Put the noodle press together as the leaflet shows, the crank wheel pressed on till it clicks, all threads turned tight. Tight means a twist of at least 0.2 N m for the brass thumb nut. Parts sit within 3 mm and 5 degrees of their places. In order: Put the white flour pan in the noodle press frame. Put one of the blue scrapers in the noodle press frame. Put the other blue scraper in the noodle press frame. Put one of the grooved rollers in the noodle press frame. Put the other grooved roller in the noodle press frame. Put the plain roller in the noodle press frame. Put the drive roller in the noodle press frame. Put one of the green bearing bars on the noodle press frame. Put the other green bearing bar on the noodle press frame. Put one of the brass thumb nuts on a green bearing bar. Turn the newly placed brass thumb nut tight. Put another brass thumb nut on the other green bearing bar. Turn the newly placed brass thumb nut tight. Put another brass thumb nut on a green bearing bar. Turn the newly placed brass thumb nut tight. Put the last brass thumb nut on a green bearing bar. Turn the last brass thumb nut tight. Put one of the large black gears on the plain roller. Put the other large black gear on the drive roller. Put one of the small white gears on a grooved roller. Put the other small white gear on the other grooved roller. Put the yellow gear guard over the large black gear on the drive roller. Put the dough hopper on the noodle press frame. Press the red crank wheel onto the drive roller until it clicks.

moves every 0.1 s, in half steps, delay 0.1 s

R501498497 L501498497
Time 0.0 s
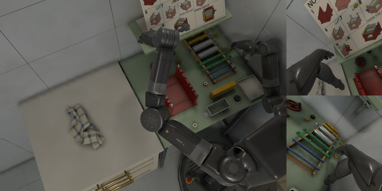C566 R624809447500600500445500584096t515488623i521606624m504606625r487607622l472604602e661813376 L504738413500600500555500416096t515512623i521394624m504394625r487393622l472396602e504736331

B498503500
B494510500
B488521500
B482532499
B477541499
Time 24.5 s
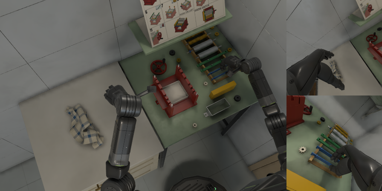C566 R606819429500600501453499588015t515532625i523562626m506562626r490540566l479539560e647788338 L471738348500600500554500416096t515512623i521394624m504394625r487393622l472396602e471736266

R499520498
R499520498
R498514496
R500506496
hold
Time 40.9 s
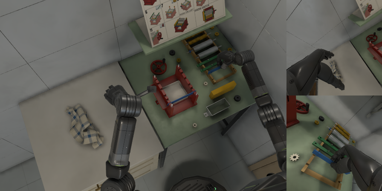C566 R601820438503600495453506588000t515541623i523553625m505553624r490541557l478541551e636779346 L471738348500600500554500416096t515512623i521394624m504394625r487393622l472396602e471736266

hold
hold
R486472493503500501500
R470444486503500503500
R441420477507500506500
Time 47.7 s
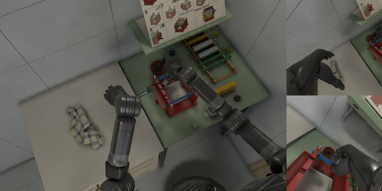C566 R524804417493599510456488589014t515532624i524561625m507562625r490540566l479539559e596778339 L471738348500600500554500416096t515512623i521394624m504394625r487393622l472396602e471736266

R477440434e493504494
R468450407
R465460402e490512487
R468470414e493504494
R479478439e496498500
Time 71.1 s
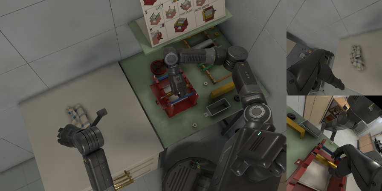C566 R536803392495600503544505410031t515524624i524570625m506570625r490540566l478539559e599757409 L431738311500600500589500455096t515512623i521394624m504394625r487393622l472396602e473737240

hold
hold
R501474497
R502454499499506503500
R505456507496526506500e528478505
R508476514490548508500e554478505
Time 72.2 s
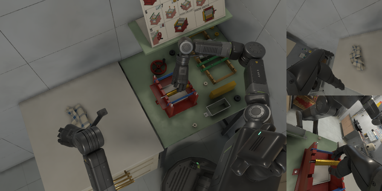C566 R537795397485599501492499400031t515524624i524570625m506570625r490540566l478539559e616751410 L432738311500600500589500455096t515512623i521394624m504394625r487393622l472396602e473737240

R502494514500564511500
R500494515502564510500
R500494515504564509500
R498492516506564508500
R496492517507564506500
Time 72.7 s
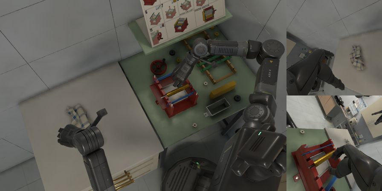C566 R537795401481597512441498419031t515524624i524570625m506570625r490540566l478539559e632743406 L431738311500600500589500455096t515512623i521394624m504394625r487393622l472396602e473737240

R492492518506564504500
R493496520503564503500
R496496526503566503500
R498498531503566503500
R499502539502566506500
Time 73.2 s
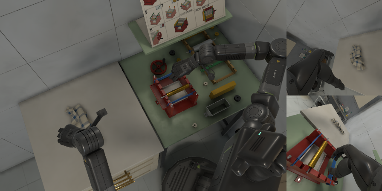C566 R536794408488596525407498462031t515524624i524570625m506570625r490540566l478539559e639737403 L431738311500600500589500455096t515512623i521394624m504394625r487393622l472396602e473737240

R503506549500564506500
R508510562501564508500
R512516571500564511500
R517522582499560513500
R521524591500556515500
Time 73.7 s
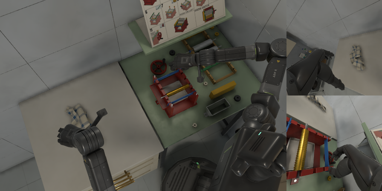C566 R537797423497596529402492516031t515524624i524570625m506570625r490540566l478539559e640737403 L431738311500600500589500455096t515512623i521394624m504394625r487393622l472396602e473737240

R528528603501552519500
R536534613500550522500
R547534621500548522500
R552532624500544522500
R554532625500536520500
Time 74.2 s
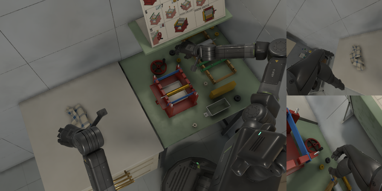C566 R547806454493595530422476558031t515524624i524570625m506570625r490540566l478539559e640737403 L431738311500600500589500455096t515512623i521394624m504394625r487393622l472396602e473737240

R557530621500530520500
R563530623500528520500
R564530621499524518500
R562532617495524515500
R557532611493524514500
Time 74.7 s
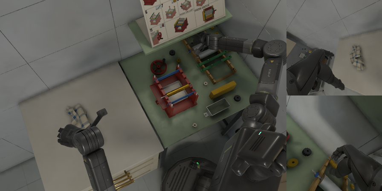C566 R560814481486594530440468573031t515524624i524570625m506570625r490540566l478539559e637741404 L431738311500600500589500455096t515512623i521394624m504394625r487393622l472396602e473737240

R545528592491524510500e450536516
R531522569492520506500
R514508540494512502500
hold
R502496499
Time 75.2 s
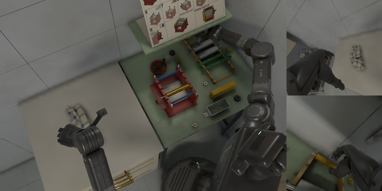C566 R568820499485595526454470584031t515524624i524570625m506570625r490540566l478539559e627749407 L431738311500600500589500455096t515512623i521394624m504394625r487393622l472396602e473737240

hold
hold
hold
R498506501500502500500
R498512501502502499500
R498518501502502499500
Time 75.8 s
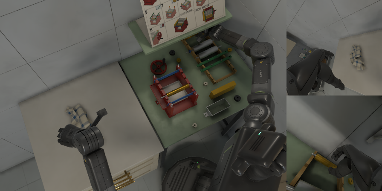C566 R569821500485595526454470584031t515524624i524570625m506570625r490540566l478539559e626749408 L431738311500600500589500455096t515512623i521394624m504394625r487393622l472396602e473737240

R500518500
R498520501
R500518500
R499510498
hold
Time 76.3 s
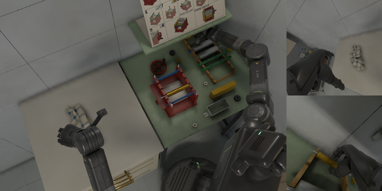C566 R568827501486595527455470584031t515524624i524570625m506570625r490540566l478539559e622753408 L431738311500600500589500455096t515512623i521394624m504394625r487393622l472396602e473737240

hold
Rt500501500i500498500m500497500
Rt500504500i500496500m500495500
Rm500495500
Rt500504500i500496500m500495500
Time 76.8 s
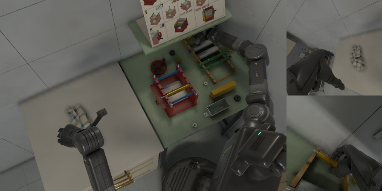C566 R568827501486595527455470584026t515526624i524567625m506566625r490540566l478539559e622753408 L431738311500600500589500455096t515512623i521394624m504394625r487393622l472396602e473737240

Rt500504500i500496500m500496500
Rt500501500i500496500m500499500
Rt500509498i499497499m500495498
Rt502528490i498489496m499487494r500500498l501500498
Rt505542479i497482492m499480489r500500497
R500488496i497482492l501500497
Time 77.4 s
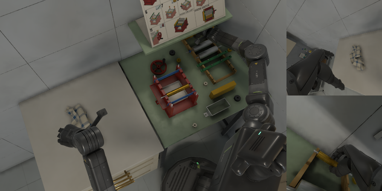C566 R568827501486595527455470584018t515529624i523563625m507563625r490540565l479539559e622753408 L431738311500600500589500455096t515512623i521394624m504394625r487393622l472396602e473737240

R500480496t505539481i497481493m497479490r500500497
R500476496t504537482i498483494m495480491r500500497l500500498
R500480494t504534484i499483494m498482492r500500497l500500498
R500484494t502531487i499484495m504486494r500500497l500501498
Rt501527489i498487496m502487494l500501498
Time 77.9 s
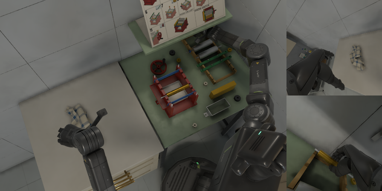C566 R568824501486595527455470584016t516531624i524563625m503561625r490540561l479539555e623752408 L431738311500600500589500455096t515512623i521394624m504394625r487393622l472396602e473737240

Rt500523492i498490497m501489495r500501497l500501498
Rt499519494i499492498m500490496l500501498
Rt499516495i499493498m500492496l500501498
Rt499514496i499494498m500493497r500501499
Ri499495498
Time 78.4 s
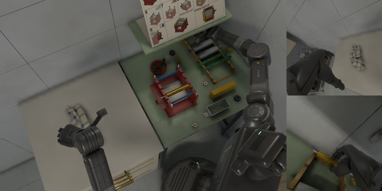C566 R568823501486595527455470584018t515530624i524562625m506562626r490541557l478541551e624751408 L431738311500600500589500455096t515512623i521394624m504394625r487393622l472396602e473737240

Rt500517495i499494498m500491497r499501499
Rt501521493i499492498m499489496r499501499
R502490490501498502500t502524491i499490497m499488494
R504480483503492503500t502525491i499489497m499487494
R504474474503486503500t501524492r500501500
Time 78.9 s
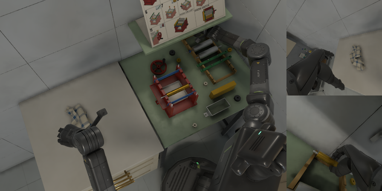C566 R568823500485595527454469583017t515530624i524562625m506562625r490542556l478542551e626750408 L431738311500600500589500455096t515512623i521394624m504394625r487393622l472396602e473737240

R503472466503482503500i498490497
R502472462503480503500t501523492m500488495
R500474459501478502500t501521493i498492497m500489495
R497478456500476500500t501520494m500490496e528482490 Le501498502
R494482450499474498500t501519494i499493498
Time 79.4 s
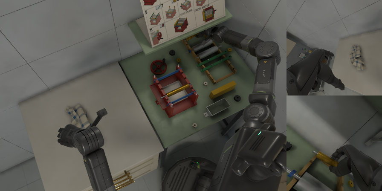C566 R568818494480594527444466576017t515530624i523562625m506562625r490543556l478542551e633746406 L431738311500600500589500455096t515512623i521394624m504394625r487393622l472396602e473737240

R491474447500472500500
R480488426498464494500t501519494
R472484412497456493500
R465492400495450487500
R462496394493450483500
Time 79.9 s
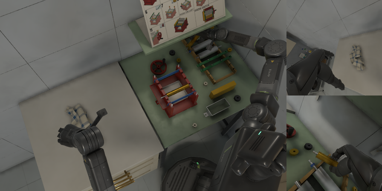C566 R565815479477595520425470558018t515530624i523562625m507562626r490543556l478542551e639740404 L431738311500600500589500455096t515512623i521394624m504394625r487393622l472396602e473737240

R460500395494450481500
R464498398495450483500t501518495
R469492405496450484500m499490496
R473486409498448486500
R481478419499450487500
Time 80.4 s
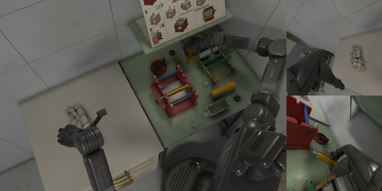C566 R556815454485599507404484522018t515529624i523562625m507562626r490543556l478542551e641737403 L431738311500600500589500455096t515512623i521394624m504394625r487393622l472396602e473736240

R485474424500450489500t501517495i499494498m500491496
R490468430500452489500t501516495e496492502 Le499500503
R495464435501454491500
R499460442500454494500
R503460445500454494500t501517495
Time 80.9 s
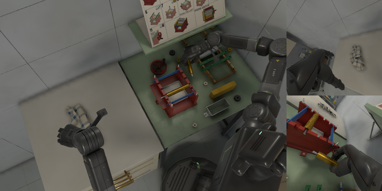C566 R553809436493600503402494481018t515529625i523562625m507562626r490543556l478542551e641736403 L431737311500600500589500455096t515512623i521394624m504394625r487393622l472396602e473736240

R504454446500454494500
R502456447500452494500t501518494i499493498m499490496
R499460446500452496500
R495466448500452496500
R494470448502454495500
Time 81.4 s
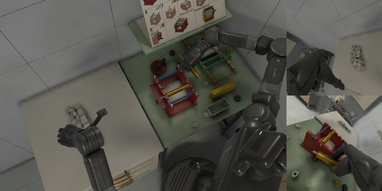C566 R554800423497600501418498443018t515530624i523562625m507562626r490543556l478542551e639736403 L431738311500600500589500455096t515512623i521394624m504394625r487393622l472396602e473737240

R492474449502454495500
R489478448503452497500t502519494i499492498m499489496e470530511
R485482443503450497500e462536512
R482486442503448497500e456540514
R480488441503448497500t501518494
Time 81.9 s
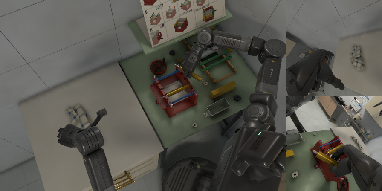C566 R551794410500600503451503413018t516530624i524562625m506562626r490543556l478542551e631744407 L431738311500600500589500455096t515512623i521394624m504394625r487393622l472396602e473737240

R476496443506448498500t500517495i499493498m500491496
R474500444506448498500t500516495
R473502446504446498500i499494498
R474504448504446498500t500515496
R475506452506450498500m499492496
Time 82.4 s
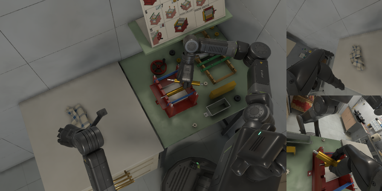C566 R545794398499600507490507401018t515530624i524562625m506562626r490543556l478542551e619751409 L431738311500600500589500455096t515512623i521394624m504394625r487393622l472396602e473737240

R478508457506452498500
R479508465506456498500
R482510473504462498500t500517495m500491497
R487510479504470498500t501518494i499493497m500490496
R491510484503476497500i499493498e471502499
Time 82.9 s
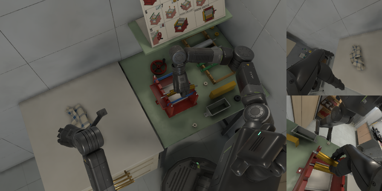C566 R539797389498599510529511405018t515529624i523562625m506562626r490543556l478542551e604758409 L431738311500600500589500455096t515512623i521394624m504394625r487393622l472396602e473737240

R494506490504484498500e478494500
R495502493502488499500t501520493i499491497m500488495e486490502
Re492494501
hold
hold
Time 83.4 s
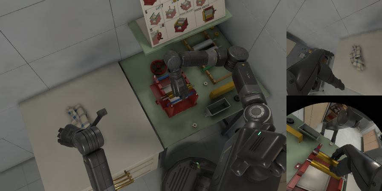C566 R538799387497599512543512410017t515530624i524562625m507562626r490543556l478542551e599757409 L431738311500600500589500455096t515512623i521394624m504394625r487393622l472396602e473737240

hold
hold
Rt501521493
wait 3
R501498497501500502500
R501498497500500504500
R501502497
R501506497
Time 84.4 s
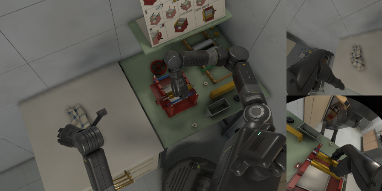C566 R537799387496599511542512410017t515530624i524562625m507562626r490543556l478542551e600757409 L431738311500600500589500455096t515512623i521394624m504394625r487393622l472396602e473737240

R501510497
R501508497
R501504497
hold
R501500497
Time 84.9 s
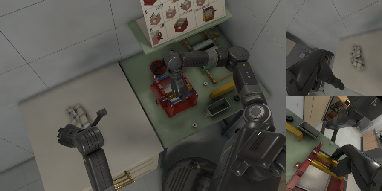C566 R538801387495599511542512410017t515530624i524562625m507562626r490543556l478542551e601758409 L431738311500600500589500455096t515512623i521394624m504394625r487393622l472396602e473737240

hold
hold
Rt502521493m499487494
Rt501511497i499496499m499493497
R501498497t499500500i500499500m500499500
R501496497t500499500i500501500m500501500
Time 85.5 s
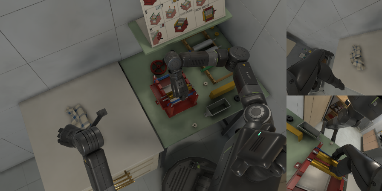C566 R538801387495599512542512410018t515530624i524563625m507562626r490543556l478542551e601758409 L431738311500600500589500455096t515512623i521394624m504394625r487393622l472396602e473737240

Rt500499500i500501500m500502500
Rt500498500i500502500m500502500
Rt500497500i500503500m500502500
R501496497t500496500i500503500m500503500
Rt500498500i500501500
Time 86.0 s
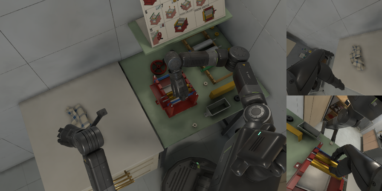C566 R538801387496599511542512410024t515527624i524565625m507565626r490543556l478542551e601758409 L431738311500600500589500455096t515512623i521394624m504394625r487393622l472396602e473737240

Rm500502500
R501498497t500501500
hold
hold
hold
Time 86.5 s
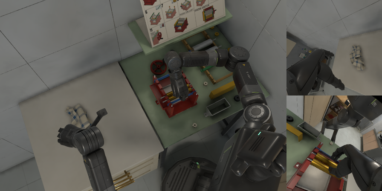C566 R538801387496599511542512410027t515525624i524567625m507567626r490543556l478542551e601758409 L431738311500600500589500455096t515512623i521394624m504394625r487393622l472396602e473737240

hold
hold
hold
hold
hold
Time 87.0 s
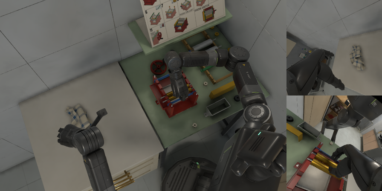C566 R538801387496599511542512410026t515525624i524567625m507567626r490543556l478542551e601758409 L431738311500600500589500455096t515512623i521394624m504394625r487393622l472396602e473737240

hold
Rm501501500
R501494497
R501482497
R501470497m500502500r500499501l500499501
R501466497i500501500m499501500r500500503l501498503
R503470497r500498506l501498505
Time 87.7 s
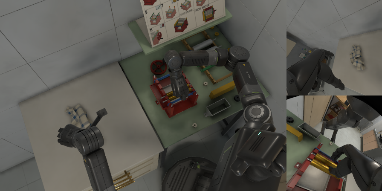C566 R538798387495599511542512410027t515525624i524567625m508568626r490543556l478541551e600757409 L431738311500600500589500455096t515512623i521394624m504394625r487393622l472396602e473737240

R501480497i500501500r500499503
R501490497r500497504
Ri500501500r500498503l500500502
Rr500499503
Rr500500502l500500502
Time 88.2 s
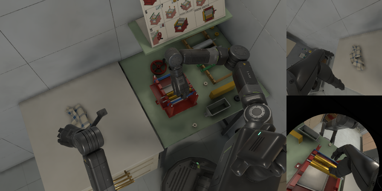C566 R538794387496599511542512410028t515525624i524568625m507569626r490539563l479539556e600756409 L431738311500600500589500455096t515512623i521394624m504394625r487393622l472396602e473737240

hold
Rr500501502l500500502
B495504500
Rl501500501 B484512500
B471521499
B463527499
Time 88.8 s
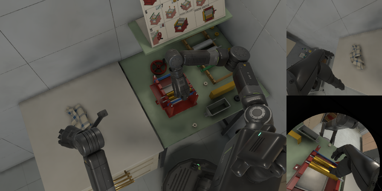C566 R539795384496599511542511410028t515525624i524568625m507569626r490540566l479539560e601756406 L433739309501600499589499455096t515512623i521394624m504394625r487393622l472396602e474737237

B462529499
B469524499
R494502507 B481514499
R489506515497502499500
hold
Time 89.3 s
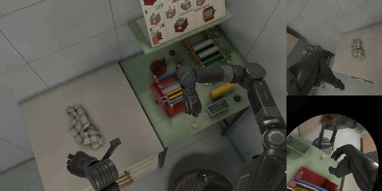C566 R550793363495599512542513410028t515526624i524568625m507569626r490540566l479539560e611756388 L444737287500600501589501455096t515512623i521394624m504394625r487393622l472396602e483737219

hold
hold
hold
hold
hold
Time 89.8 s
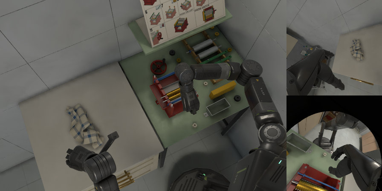C566 R548794367496599511541512410028t515526624i524568625m507569626r490540566l479539560e611756389 L442738291500600500589500455096t515512623i521394624m504394625r487393622l472396602e483737220

hold
R499502503
hold
hold
R508492514500520500500t500494500i500505500m500505499
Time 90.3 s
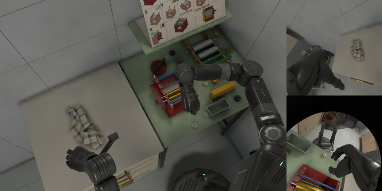C566 R548794367496599511541512410028t515526624i524568625m507569626r490540566l479539560e611756388 L442738291500600500589500455096t515512623i521394624m504394625r487393622l472396602e483737220

R514490533497542499500t500493500i500507500m500506499
R519490551496558500500
R521492554496562500500
R519494557496562500500
R520496559496564500500
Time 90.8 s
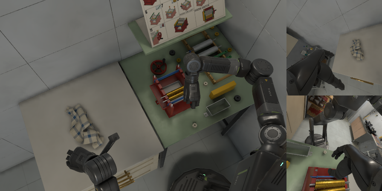C566 R552793376500600509504509400041t515519624i524575625m507575625r490540566l479539560e620753389 L442738291500600500589500455096t515512623i521394624m504394625r487393622l472396602e483737220

R523498560496562502500
R523500560496560502500
R521502556496556502500
R521504554499554503500
R521506556499552503500
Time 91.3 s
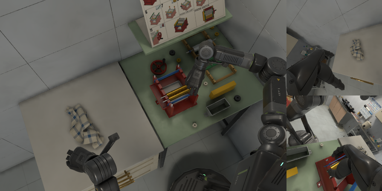C566 R557794391503600504454505411042t515519624i524575625m507575625r490540566l479539560e634748387 L442738291500600500589500455096t515512623i521394624m504394625r487393622l472396602e483737220

R524508562499554503500
R526510567497558503500
R527512571499560503500
R530516576499562503500
R531518580499562503500
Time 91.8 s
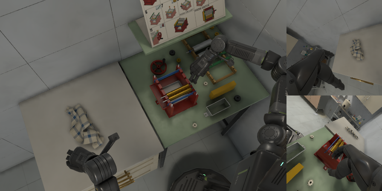C566 R563797408502600501418502443042t515519624i524575625m507575625r490540566l479539560e644742385 L442738291500600500589500455096t515512623i521394624m504394625r487393622l472396602e483737220

R531518580500564504500
R531518580502562504500
R533520579502562504500
R534522581500562504500
R535520579502562506500
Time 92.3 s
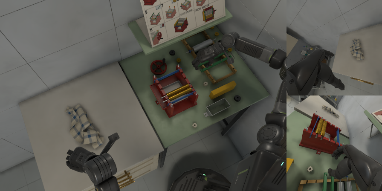C566 R572803431499600499400499499042t515519624i524575625m507575625r490540566l479539560e650737382 L442738291500600500589500455096t515512623i521394624m504394625r487393622l472396602e483737220

R535520579502564506500
R535520574504562505500
R535520574504562505500
R535522572504562505500
R534524570505564507500
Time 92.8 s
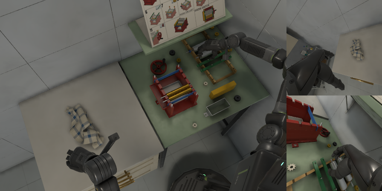C566 R580808450495600503414494551042t515519624i524575625m507575625r490540566l479539560e651736382 L442738291500600500589500455096t515512623i521394624m504394625r487393622l472396602e483737220

R531530565504562505500
R527532560506560504500
R521536550505556502500
R515536535505548502500
R508524518503530501500
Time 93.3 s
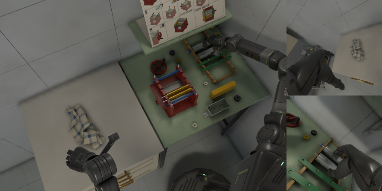C566 R586816464494599508445490583042t515519624i524575625m507575625r490540566l479539560e648741383 L442738291500600500589500455096t515512623i521394624m504394625r487393622l472396602e483737220

R504510505
hold
hold
hold
hold
R498508496499502498500
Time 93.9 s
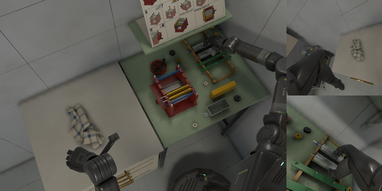C566 R587819466494599510453489587042t515519624i524575625m507575625r490540566l479539560e647743384 L442738291500600500589500455096t515512623i521394624m504394625r487393622l472396602e483737220

R498518494
R498524494
R499524498
R499526498
R499524498
